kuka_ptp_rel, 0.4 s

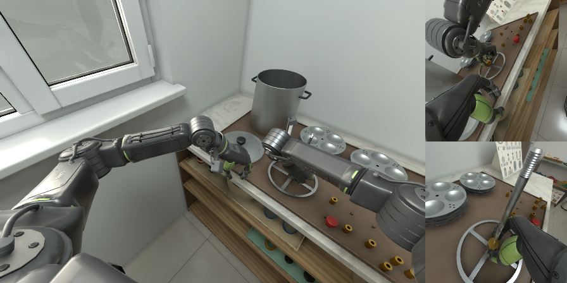R joints 77 5 -93 65 -132 103 -15, 593 -81 910, 41 5 -91, -10 -99 -9, 31, tips 15 24 124, 24 70 125, 6 70 125, -10 39 64, -21 39 58. L joints 57 46 -62 111 68 -63 2, 463 107 947, 0 0 -100, -57 82 0, 24, tips 15 -27 124, 24 -66 125, 6 -66 125, -10 -40 66, -21 -39 60. Torso joints 464. Base. Camera 101 35 1438, 67 29 -68, 40 -92 0

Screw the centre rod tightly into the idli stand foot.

R: PTP_REL {A1 2.63, A2 18.27, A3 -5.14, A4 21.87, A5 -6.71, A6 -27.28, A7 -31.00}
R: GRIP(31.6)
R: SET_ring({ring_x 0.1, ring_y 1.4, ring_z 1.8})
L: PTP_REL {A1 -0.14, A2 0.06, A3 -0.02, A4 -0.11, A5 0.01, A6 0.19, A7 -0.17}
L: GRIP(24.5)
SET_torso({t1 1.0})
